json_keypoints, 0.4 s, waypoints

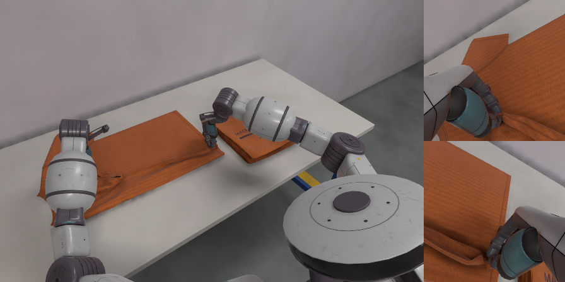R 922 -23 837, -25 -2 -97, 96 9 -25, 0, tips 21 55 150, 31 66 153, 6 67 153. L 891 481 843, -22 -12 -97, -87 -42 25, 0, tips 23 -53 151, 31 -70 155, 6 -66 152. Base. Camera -85 353 1792, 71 -26 -66, -31 -95 4
{"right": {"points": [952.1, -20.1, 953.0, 912.2, -24.0, 839.4, 931.4, -22.1, 834.4], "thumb": [21.2, 54.8, 150.0], "index": [30.7, 65.6, 152.8], "middle": [6.4, 66.7, 152.6]}, "left": {"points": [917.1, 495.3, 959.6, 882.0, 476.5, 846.0, 899.4, 484.9, 841.0], "thumb": [22.6, -53.1, 151.3], "index": [30.7, -70.4, 154.6], "middle": [6.4, -65.7, 152.2]}, "base": [0.0, 0.0, 0.000]}

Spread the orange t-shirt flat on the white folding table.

{"right": {"points": [933.9, -42.1, 952.5, 893.8, -45.0, 839.1, 913.1, -43.7, 834.0], "thumb": [24.4, 69.4, 144.1], "index": [29.5, 54.0, 147.9], "middle": [6.3, 63.2, 150.6]}, "left": {"points": [912.0, 474.1, 960.5, 875.8, 456.3, 847.1, 893.5, 464.1, 842.0], "thumb": [24.5, -71.6, 143.0], "index": [29.4, -54.8, 148.1], "middle": [6.3, -62.4, 150.5]}, "base": [17.5, -0.6, 0.025]}
